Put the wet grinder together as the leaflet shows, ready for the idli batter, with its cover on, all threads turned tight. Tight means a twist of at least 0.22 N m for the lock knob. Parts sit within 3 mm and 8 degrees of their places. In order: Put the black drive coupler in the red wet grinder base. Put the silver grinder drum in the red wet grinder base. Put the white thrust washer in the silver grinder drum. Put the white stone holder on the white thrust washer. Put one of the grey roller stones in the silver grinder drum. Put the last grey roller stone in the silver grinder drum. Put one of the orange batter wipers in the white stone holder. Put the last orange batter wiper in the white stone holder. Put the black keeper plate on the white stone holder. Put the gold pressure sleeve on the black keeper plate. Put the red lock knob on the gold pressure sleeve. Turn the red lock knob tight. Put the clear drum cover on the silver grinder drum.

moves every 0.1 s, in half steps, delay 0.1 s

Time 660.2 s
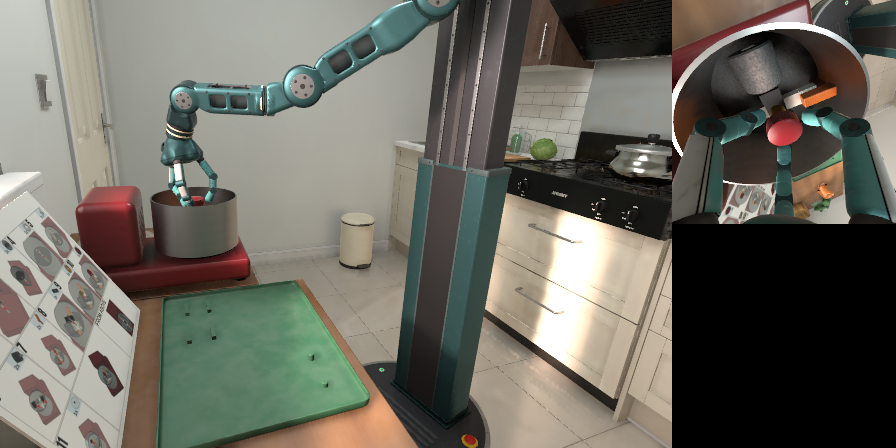C518 R414565485527596491591471471049t500467653i529517653m472516652e480497489

R498500499500448500500
R500500500500476500500
hold
hold
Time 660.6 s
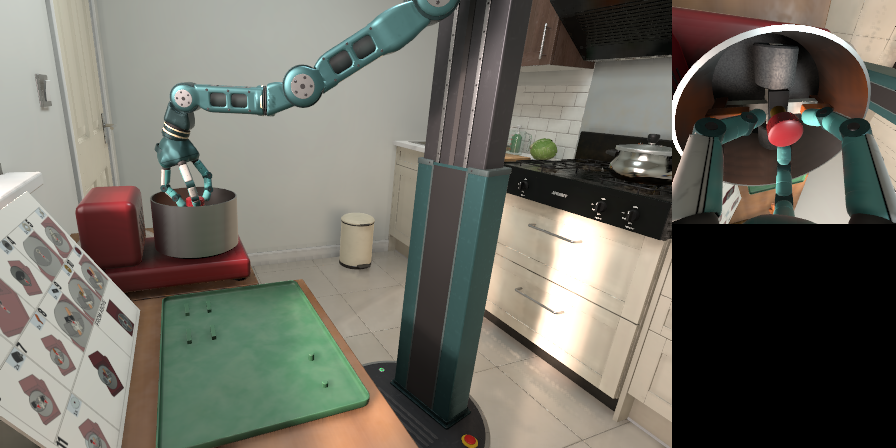C518 R414565485528596498596472493049t500467653i529517653m472516652e480496489

hold
Rt500506500i495497500m504497500
hold
Rt500506500m504497500
Ri495497500m504497500
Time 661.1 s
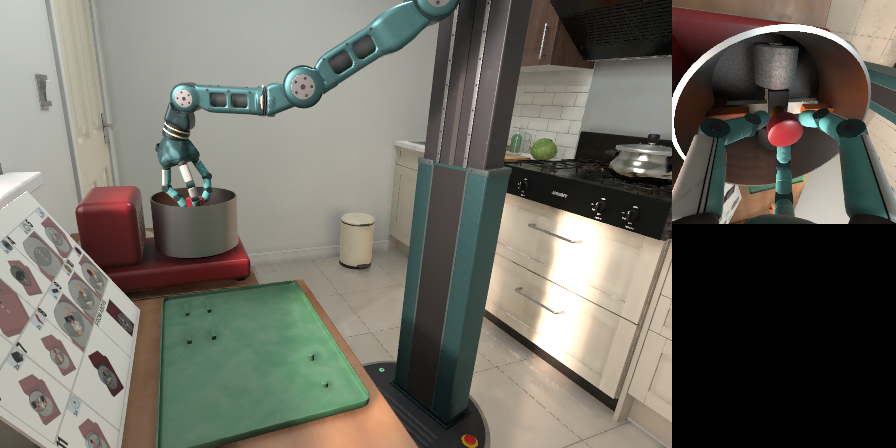C518 R414565485528596498596472493040t500472653i524514653m475514653e480497489

Rt500502499i499499499m501499499
Rt500508497i492495497m508495497
Rt500514494i484491492m516491492
Rt500518492i479488489m521488489
R502498501500510500500m520488490
R502496501500530500500
